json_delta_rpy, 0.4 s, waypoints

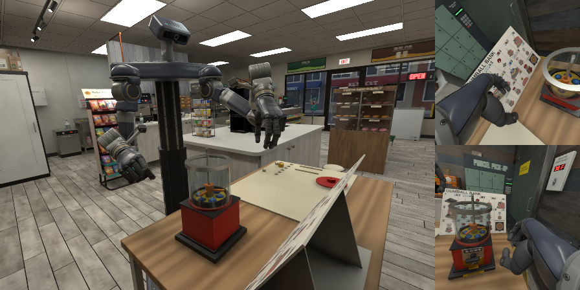R 536 -148 1086, 35 55 -76, 92 -6 38, 8, tips 17 31 106, 18 64 108, 7 43 74, -10 40 66, -21 39 59. L 621 176 1184, -7 -10 -99, -99 11 6, 53, tips 15 -13 124, 23 -81 125, 6 -81 125, -10 -40 65, -22 -39 59. Base. Camera 1130 -170 1314, -91 35 -22, 37 93 -4

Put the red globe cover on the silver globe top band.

{"right": {"position": {"x": -0.2, "y": 0.4, "z": 0.1}, "rotation": {"roll": -0.1, "pitch": 0.0, "yaw": 0.0}, "thumb": {"thumb_x": 0.6, "thumb_y": -0.4, "thumb_z": -0.3}, "index": {"index_x": 0.0, "index_y": 0.6, "index_z": -0.1}, "middle": {"middle_x": 0.0, "middle_y": 0.1, "middle_z": 0.2}, "ring": {"ring_x": 0.0, "ring_y": 0.0, "ring_z": 0.2}, "little": {"little_x": 0.2, "little_y": 0.0, "little_z": 0.0}}, "left": {"position": {"x": -40.8, "y": 135.5, "z": -21.4}, "rotation": {"roll": 0.5, "pitch": -0.9, "yaw": 8.9}, "grip": 0.57, "thumb": {"thumb_x": 0.0, "thumb_y": 1.0, "thumb_z": 0.0}, "index": {"index_x": 0.0, "index_y": -0.6, "index_z": 0.0}, "middle": {"middle_x": 0.0, "middle_y": -1.0, "middle_z": 0.0}, "ring": {"ring_x": 0.0, "ring_y": 0.0, "ring_z": 1.0}, "little": {"little_x": 0.0, "little_y": 0.0, "little_z": 1.0}}}
